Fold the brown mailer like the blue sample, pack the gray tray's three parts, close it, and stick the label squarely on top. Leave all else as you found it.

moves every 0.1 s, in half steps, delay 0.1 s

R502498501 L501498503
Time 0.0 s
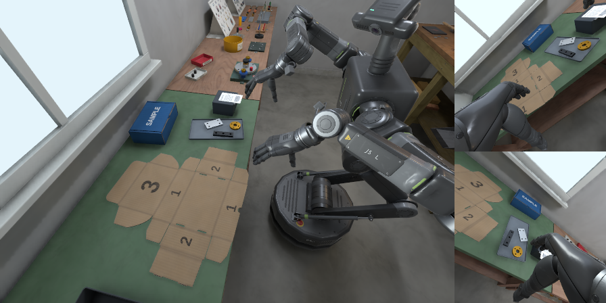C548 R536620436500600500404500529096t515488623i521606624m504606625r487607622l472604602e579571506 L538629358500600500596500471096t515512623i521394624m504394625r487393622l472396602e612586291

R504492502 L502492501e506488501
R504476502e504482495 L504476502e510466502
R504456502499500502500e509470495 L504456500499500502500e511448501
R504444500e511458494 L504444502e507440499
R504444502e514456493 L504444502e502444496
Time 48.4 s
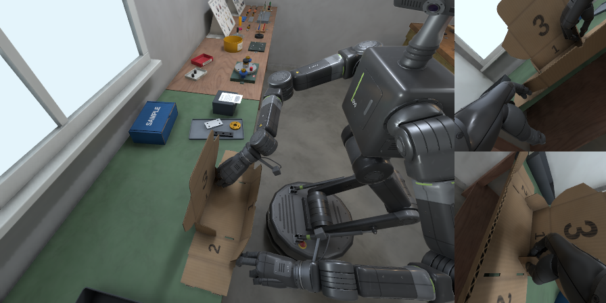C548 R496664362460587530437498423000t513543620i519555624m506553622r490543556l478541551e554611442 L516664291469595509591532474088t515505624i524401626m506402625r490460566l479462560e629638276

L456460567493512478500m501499500l500499500
L477464569491522477500i500498499
L504476568491530477500
L526486561494532481500
L526494544496522488500i501498499
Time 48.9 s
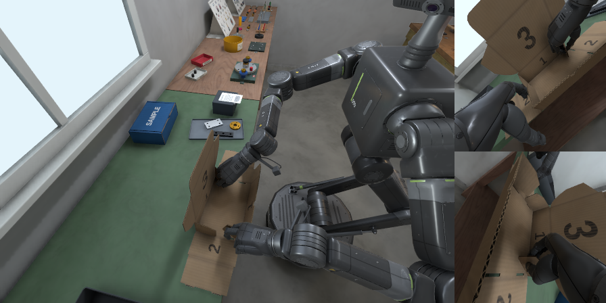C548 R496664362460587530437498423000t513543620i519555624m506553622r490543556l478541551e554611442 L513657306487599505590514458088t515505624i523402625m507402625r490460566l478461560e613630269

L511496522498510496500
L484504501504496505500e499518512
L460512492514486515500i501499500
L454516478518484520500
L463514465518484520500
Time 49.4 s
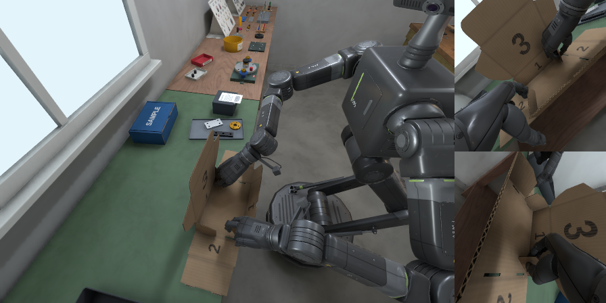C548 R496664362460587530437497423000t513543620i519555624m506553622r490543556l478541551e554611442 L511658309484598510589519458089t515505624i524400625m507402625r490460566l478461560e611630270

L483516447519486522500i500501500
L496520434520488524500
L510528429522488527500
L520532436522488527500
L533542448522488527500
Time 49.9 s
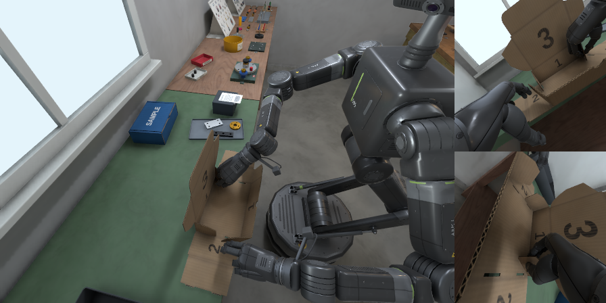C548 R496664362460587530437498423000t513543620i519555624m506553622r490543556l478541551e554611442 L509663294462589524586544474089t515505624i524401625m507402625r490460566l478461560e622640276

L544548457521490529500
L550556469521492529500
L551562479520494528500
L536570490515496525500
L514582500509496523500
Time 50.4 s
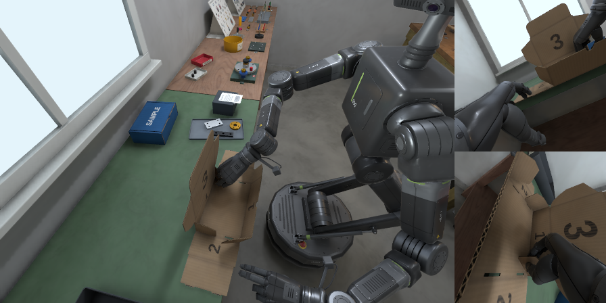C548 R496664362460587530437497423000t513543620i519555624m506553622r490543556l478541551e554611442 L521677285438569537572569492089t515505624i524401625m507402625r490460566l478461560e634657300

L494580508506496519500
L483566510505498513500
L465542515503498507500
L446520519501498503500
L449502518
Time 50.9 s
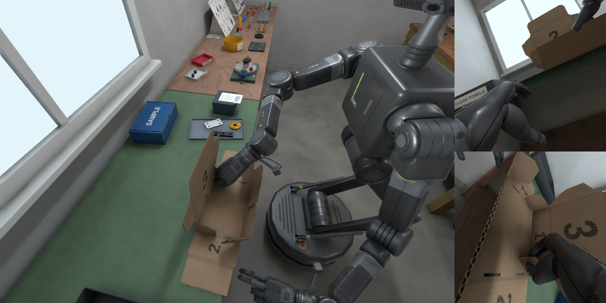C548 R496664362460587530437498423000t513543620i519555624m506553622r490543556l478541551e554611442 L516691287430560538564577497089t515505624i524401625m507402625r490460566l478461560e625663310

L468494512
L484476506
L493454503
L489436502498504499500
L481428504499508497500
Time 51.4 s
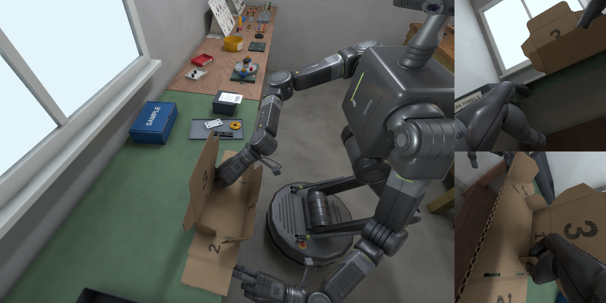C548 R496664362460587530437498423000t513543620i519555624m506553622r490543556l478541551e554611442 L511685289430560538564577496089t515505624i524401625m507402625r490460566l478461560e621663310

R499518509 L473422508502514494500m499499500e495476443
R498508511 L468420512501518491500i500497500
R497500508 L471416517501520488500i500496500m500490501
R497498508 L485418521500520483500i500496500m500498500
R501502506 L502418528499518480500i500496499
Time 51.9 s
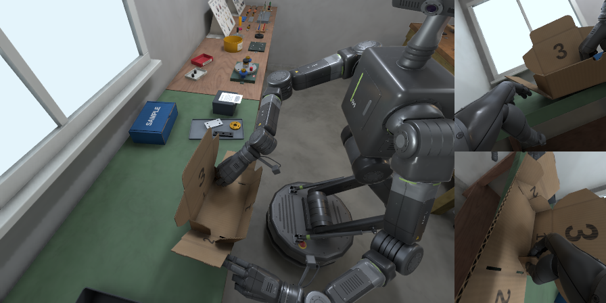C548 R496663363461587530436498423000t514543620i519555624m506553622r490543556l478541551e554611442 L505666292440565547569572488088t515505624i523403626m506401626r490460566l478461560e620657297

R502512504 L514422536497510479500i501496499
R502522504 L522436546495500475500
R504530505 L525452556495488472500
R505534506 L518470548496488481500i503495499e529452454
R505536506 L506486533498496492500i504493498e513474477
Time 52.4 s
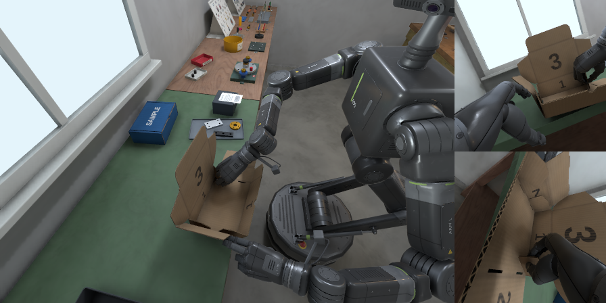C548 R495662363460587530436497423000t512543620i519555624m506553622r490543556l478541551e554611442 L510651301456578545582555486087t515505624i518405626m506401625r490460566l478461560e625644281

L498496520i506492498e499494494
Li508491498
Li510491498
Li511490498m501501500
R505536506 L496502509i512490498
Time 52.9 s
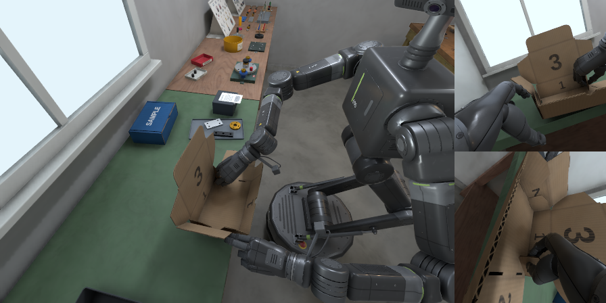C548 R495662363460587530436497423000t512543620i519555624m505553622r490543556l478541551e554611442 L511650302456578545584554489088t515505624i517404625m505400625r490460566l478461560e627641278

R505534506 L499510502i513490498
L499518494i513491498
L498526492496504502500i512492498
R503534507 L496528488497506505500i512493498
L493526485499508509500i510494498
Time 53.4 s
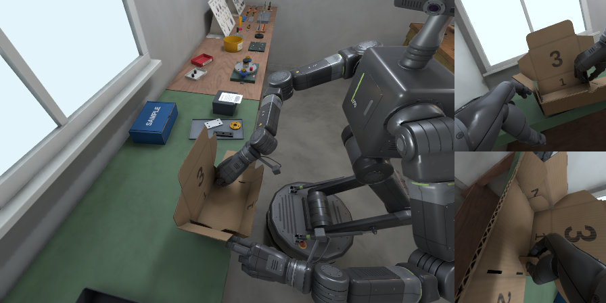C548 R496663363460587530436497423000t513543620i519555624m505553622r490543556l478541551e554611442 L512654299455578545583554488089t515505624i525400625m506401625r490460566l478461560e628642279

R500532507 L485520483499508509500
R499530509 L475514480500506510500i506495498
L469508479499506512500i502495498
L468506480501506513500i500495498
L473504486502504511500i498496499
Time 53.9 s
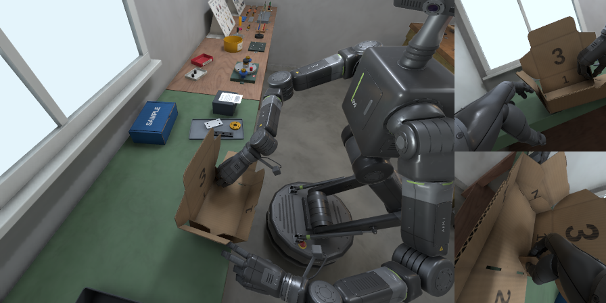C548 R496664363460587530437497423000t513543620i519555624m506553622r490543556l478541551e555611442 L507658294451573547577562484090t515505624i531400625m506401625r490460566l478461560e623647284

Li498497499
L493502500i498498499
Li499500500
Li498500500
Li497501501
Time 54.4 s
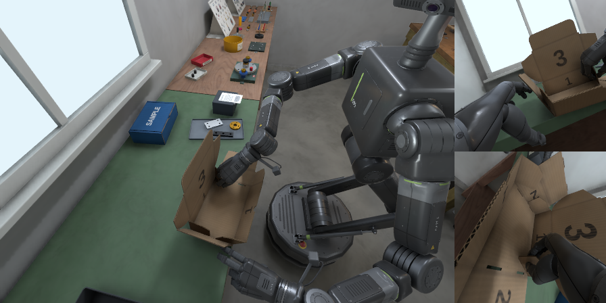C548 R496664362460587530437498423000t513543620i519555624m506553622r490543556l478541551e554612442 L505658293449571549575565484091t515505624i528398624m506401625r490460566l478461560e619649286

L492502497498506499500i497502501
L484506484498520499500i497503501
L477508477500530500500
L470504480500534500500i499502500
R498522511 L471498490500530500500i500501500
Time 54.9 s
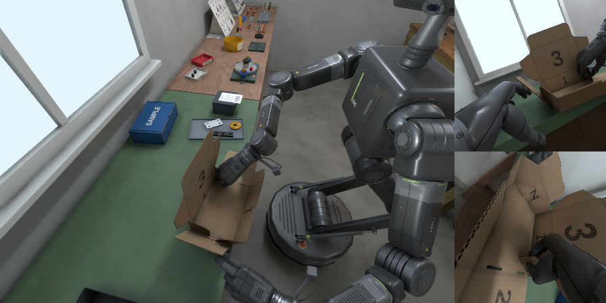C548 R496664362460587530437498423000t513543620i519555624m506553622r490543556l478541551e554612442 L502660289456571556572565474089t515505624i523401625m506401625r490460566l478461560e611647284

R498512511 L479492498500520500500
R498504511 L491492503498510499500
R498498511 L499490509
R498494511 L504486515
R499496509 L509482523500496500500i501499500
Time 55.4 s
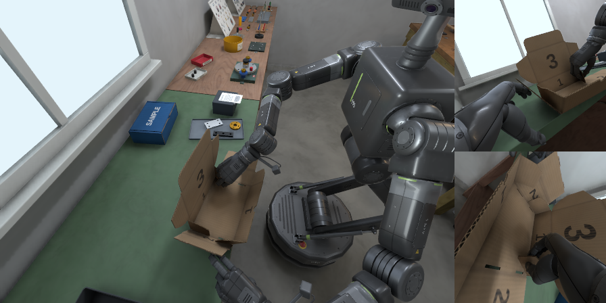C548 R496663363462587530437499423000t514543620i519555624m506553623r490543556l478541551e554611442 L499658289464571560568564464088t515505624i523402625m506401625r490460566l478461560e600642281

L511478530500494500500
L515476535498492499500
L518474537498490496500i501499500
L519476542498488496500e546500493
R501506503 L517480538499488497500
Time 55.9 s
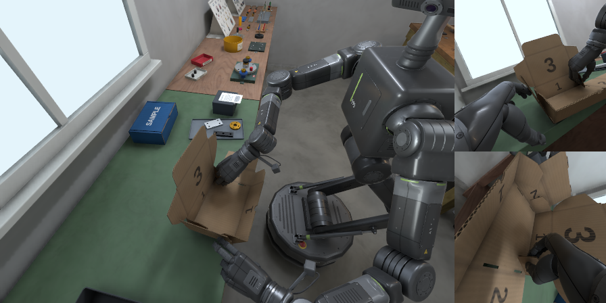C548 R496662363462587530436499423000t514543620i519555624m506553623r490543556l478541551e554610443 L502653298461573557572562469088t515505624i523402626m506401625r490460566l478461560e610644281

R502512504 L510488524
R502520504
R501528506
R498530506 Li502498499
R499528509
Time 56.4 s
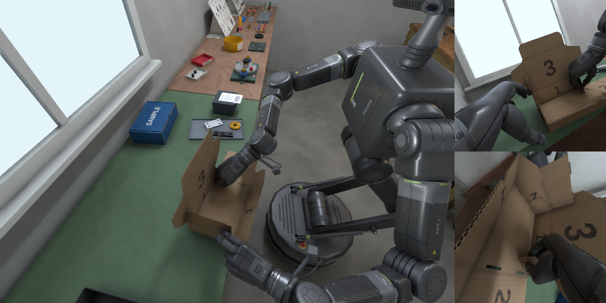C548 R496664362461587530437498423000t514543620i519555624m506553622r490543556l478541551e554612442 L504651300460573555573562471089t515505624i523402626m506401625r490460566l478461560e613644281

hold
hold
L502502508501486503500
L505502513500472507500i501500500
L510504517499464509500
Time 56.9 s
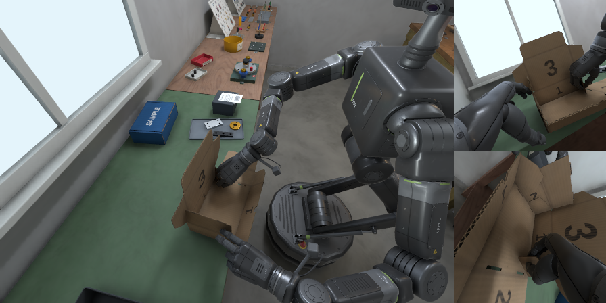C548 R496664362460587530437498423000t513543620i519555624m506553622r490543556l478541551e555612442 L504651301455572553574563476089t515505624i524400625m506401625r490460566l478461560e615645281

L509502516500462510500
L510504514502462508500i500501501
L510502514502464508500
L507500515501474506500
L498496513501484503500
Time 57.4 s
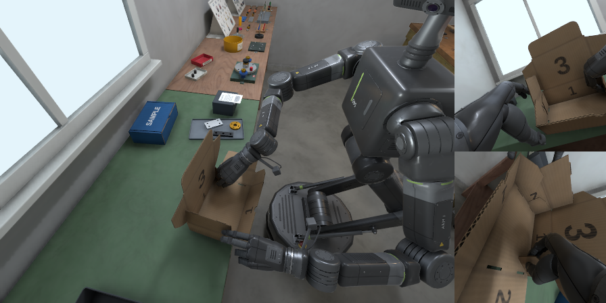C548 R496664362460587530437497423000t513543620i519555624m506553622r490543556l478541551e555612442 L507652304436568536573569500089t515505624i524400625m506401625r490460566l478461560e629650288

L485492511500496493500i500502500
L474488514501504481500
L461488514499510473500i501500500
L452488518500512468500
L446488519499510473500
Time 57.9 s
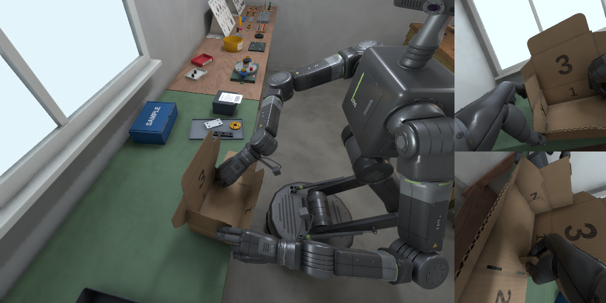C548 R496664362460587530437498423000t513543620i519555624m506553622r490543556l478541551e555612442 L502650306445575536581559501089t515506624i523403626m506401625r490460566l478461560e624650288

L450492519500506478500t501498501i502499500
L467496513499504487500t501497501
Lt501496501i502498499
Lt501495501
Lt501494501i501498499
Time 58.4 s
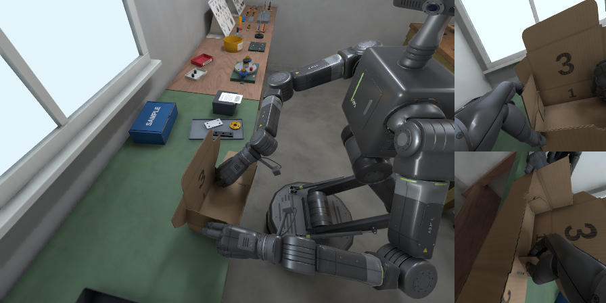C548 R496664362460587530437498423000t513543620i519555624m506553622r490543556l478541551e555612442 L495649309457582538588548498091t515507624i524402625m506401625r490460566l478461560e610646283

hold
Lt501495501
Lt501495501
L494498508498508503500i501499500
L493496514493520507500
L495496518486528510500t502495501
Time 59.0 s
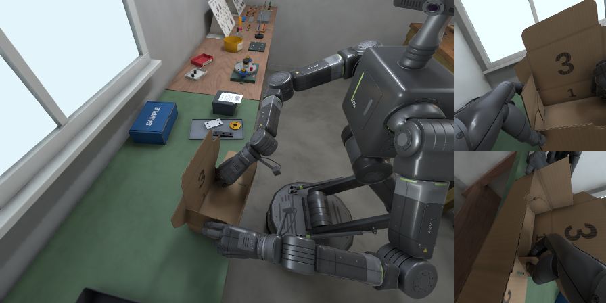C548 R496664362460587530437498423000t513543620i519555624m506553622r490543556l478541551e555612442 L495649309457582538587548496089t514506624i524401625m506401625r490460566l478461560e610646283

L497496522482530509500
L499498526478530504500
L500502529474530499500
L498504530470528494500i504498500
L498506530470526491500
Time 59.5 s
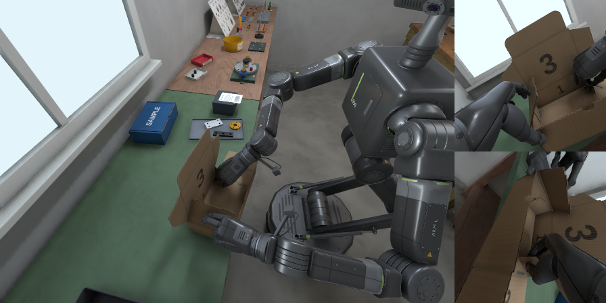C548 R496664362460587530437498423000t513543620i519555624m506553622r490543556l478541551e555612442 L495649312462586534581549468089t515505624i522401625m506401625r490460566l478461560e605640277

L498510528466522489500i505501501
L497514525465520488500t501496501
L499516523465516488500i505502501
L499516523464512490500i504502500
R499526509 L498518521462508488500i503502500
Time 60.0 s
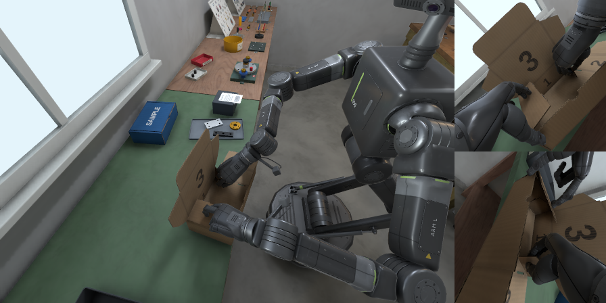C548 R496664362460587530437498423000t513543620i519555624m506553622r490543556l478541551e555612442 L495650316474596513577529444090t515505624i524400626m506401625r490460566l478461560e596631273

L498520518463506487500i501502500
L496516509475498490500
L495512504491488499500i498500500m502501501
L493506495502478504500t502495501i497499500
L491504492505472506500
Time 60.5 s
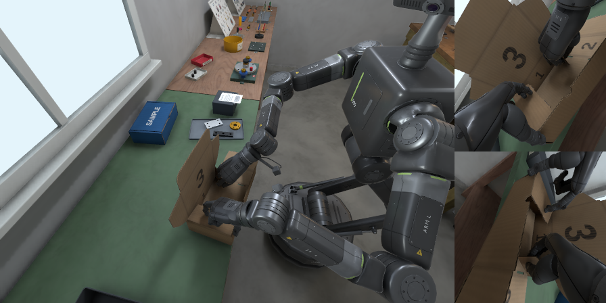C548 R496664363460587530437497423000t513543620i519555624m506553622r490543556l478541551e555612442 L495652318479597491579512440089t515505624i526402626m507401625r490460566l478461560e589629274

L492504490505472506500
L494504491504474505500m498503501
L495504494501482503500
Lm497505501
hold
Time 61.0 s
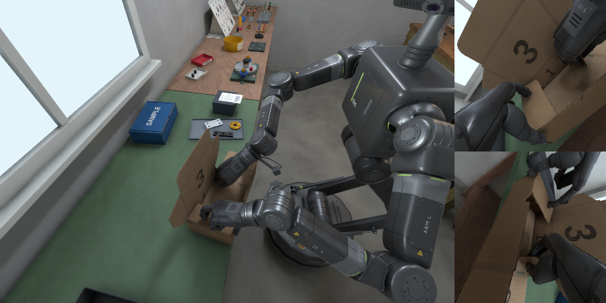C548 R496664363460587530437498423000t513543620i519555624m506553622r490543556l478541551e555612442 L494651316474596490589519458089t515504625i524401625m508399625r490460566l478461560e593632275

Lm497506501
hold
L496508499498496499500t501497501m498506501
L492508497494490501500m498506501
L491508496492482502500m498506501
L492510494489478502500t500498501
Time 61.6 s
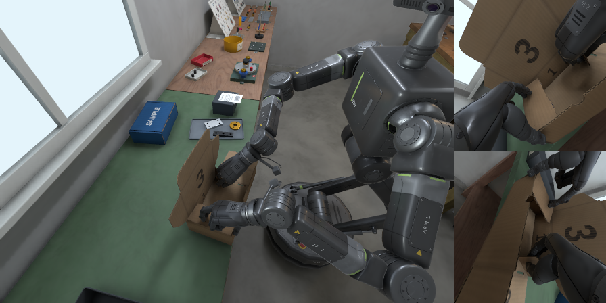C548 R496664363460587530437498423000t513543620i519555624m506553622r490543556l478541551e555612442 L493651315473596488590520460089t516505625i524401625m506400625r490460566l478461560e593633276

L492510494488478499500t499495501i500502500m500503500
L495512494489480498500t499490502i499504501m500504501r500500498l501500498
L495512494493484495500t500485502i499506501m499507500r500500497
Lt500484502i499506501r500500497l501500497
Lr500500497
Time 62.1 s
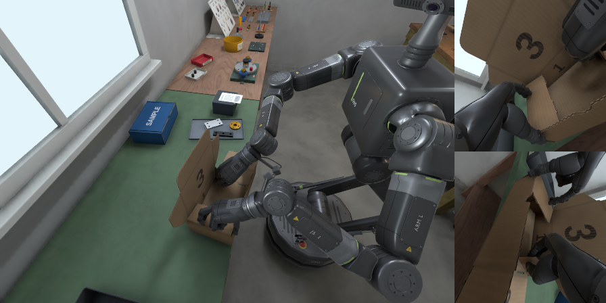C548 R496664363460587530437497423000t513543620i519555624m506553622r490543556l478541551e555612441 L493651314473594477594521473089t515505625i524402626m508401625r490460564l479461558e590636279

Lt501487502i499505501m499506501r500500497l501500498
Lt501490501i499504500m500504501r500500497l500500498
Lt500493501i499502500m500503501r500500497l500500498
L496512499501504496500t500494501m500502501l500500498
L499512502503514495500t500496501i499501501m499501501r500499498l500499498
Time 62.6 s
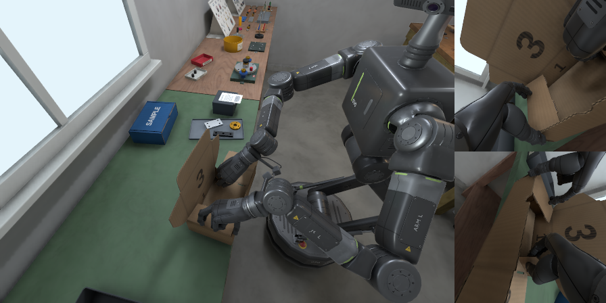C548 R496664363460587530437498423000t513543620i519555624m506553622r490543556l478541551e555612441 L493651314473593477594521474088t515505625i525403625m507402624r490460559l479460554e590636279

L499510504505520493500t500497501i499500501m500500501r500498500l500499499
L502510508506524492500r500499501l500499501
R499524509 L503510509506526492500t499496501i500501500m501501501r500500502l500500502
R499522509 L502510511504528491500t499491501i500504500m501504500
R499520509 L502508511505528489500t499486502i500506501m501507501r499499499l500500499
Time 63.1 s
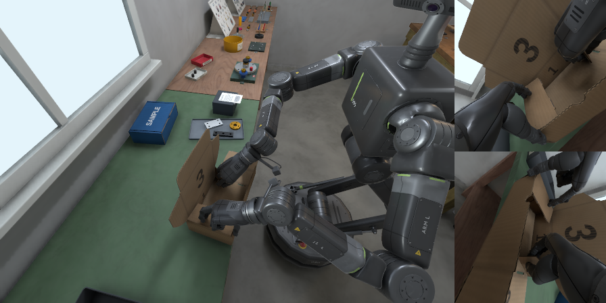C548 R496664362460587530437498423000t513543620i519555624m506553622r490543556l478541551e555612441 L494651315472595486589520458088t516505625i523402626m506401625r490459560l478460554e592632276

R499518509e500498500 L502508511505528489500t500485502i500506501m501508501
R497510508 L500508510503522492500t500487501i500504500m501506500r500499497l501499498
R497498508 Lt499491501i501500500m501503500l500499498
R497496508 L497508505501498498500t499494500i501497499m500501500r500499498
R497496508 L494506501503488499500t499496501i500496500m500499501
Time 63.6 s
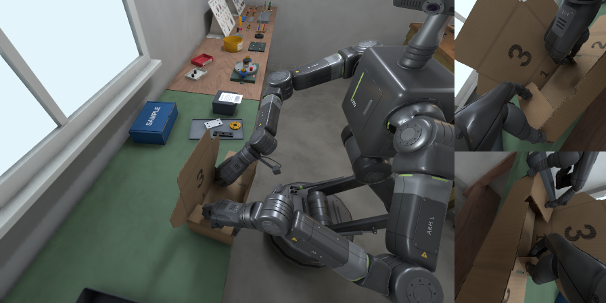C548 R496663363461587530436499423000t514543620i519555624m506553623r490543556l478541551e554610442 L494652316475597492582517446082t516503625i523408627m506405625r490458557l478459552e592628273

L494504498502480501500t499497501m500498501r500500501l501500501
L493504493500478500500t500497501i500498500r500501502l501501502
L495506494500480500500m500498500r500501503l501501503
L495506497501486498500t500495500m500499500r500501503
L497506501501492498500t499493501i500501500m500501501r500500501
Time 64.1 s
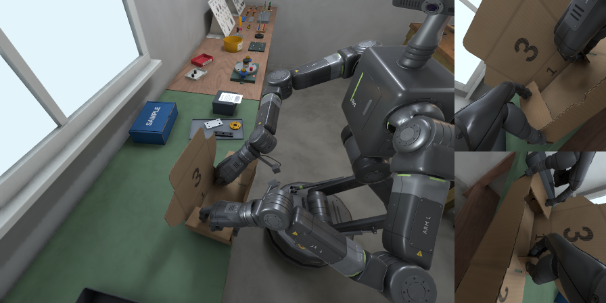C548 R496662363462587530437499423000t514543620i519555624m506554623r490543556l478541551e554610442 L493652315476596489590518461087t516505625i523404626m506403625r490458560l479459554e592631275

Lr500500499l500500499
Lt499495501i500500499m500500501l500500499
Lt499496501i500499500r499500500
Lt499497501i500498500m501499500r500500501l500500501
R499506504 L501504503498502496500r500501502l501501502
R499508504 L502500501495506489500t500496501r500501502
